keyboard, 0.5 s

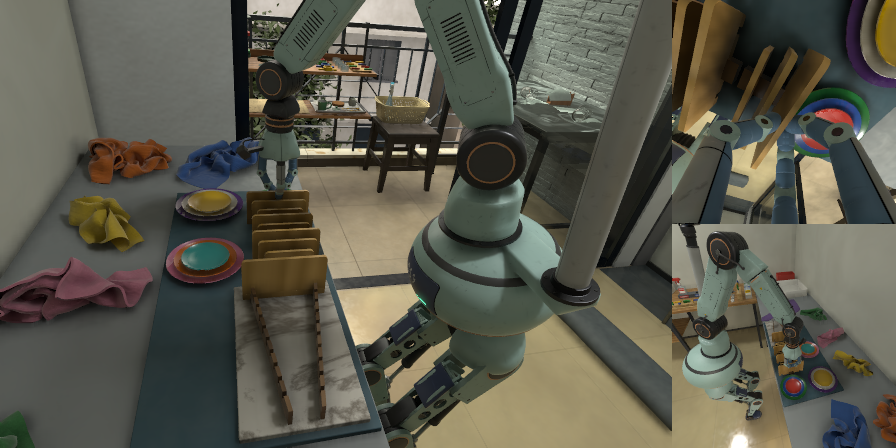R -92 450 841, 0 100 0, -22 0 98, 2, tips 0 -11 146, 6 5 145, -5 5 145. Base. Camera 548, 5 53 85, 100 -9 0

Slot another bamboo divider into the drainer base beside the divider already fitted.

> d1 r86 s6 i2 j1 x1 index 1 -1 1
